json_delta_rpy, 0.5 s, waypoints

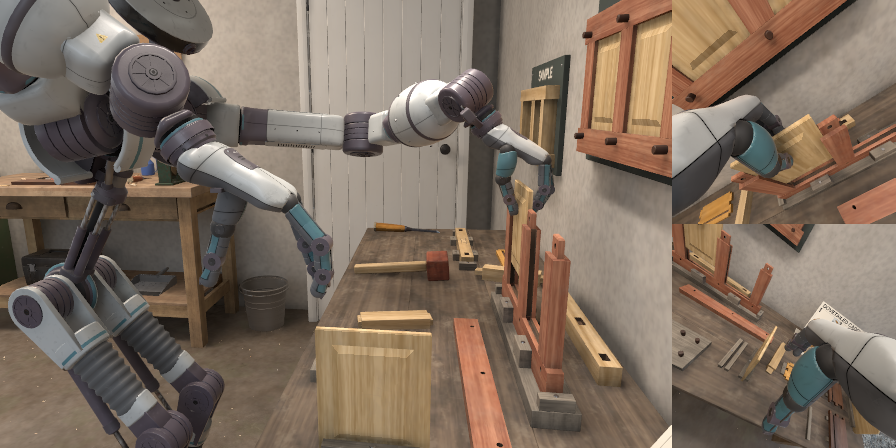R 512 -489 271, 0 0 -100, 100 0 0, 119, tips 21 -14 152, 30 130 154, 6 130 155. L 898 -8 271, 1 0 -100, -100 2 -1, 10, tips 22 -43 153, 33 -74 155, 9 -74 155. Base. Camera 709 -1045 466, -18 96 -22, 98 18 -2

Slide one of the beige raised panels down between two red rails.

{"right": {"position": {"x": -0.2, "y": 0.0, "z": 0.0}}, "left": {"position": {"x": -0.8, "y": 0.4, "z": -51.8}, "grip": 0.00, "thumb": {"thumb_x": 3.0, "thumb_y": -25.1, "thumb_z": -9.1}, "index": {"index_x": -1.9, "index_y": 12.9, "index_z": -4.8}, "middle": {"middle_x": -1.1, "middle_y": 12.4, "middle_z": -5.4}}, "base": {"forward": 0.1, "left": 0.2, "turn_left": 0.0}}
